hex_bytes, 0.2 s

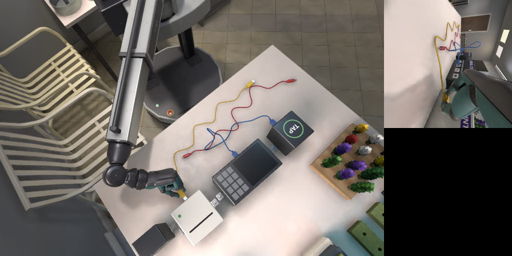R -135 863 69, 49 66 -58, 78 -3 62, 0, tips 14 37 122, 16 64 123, 7 33 70, -8 29 64, -17 31 56. Base. Camera 906, -10 94 33, 99 10 0

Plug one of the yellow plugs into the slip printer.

7F08008107F37F17F9FFF800800800800800800800800800800800800800800800800800800
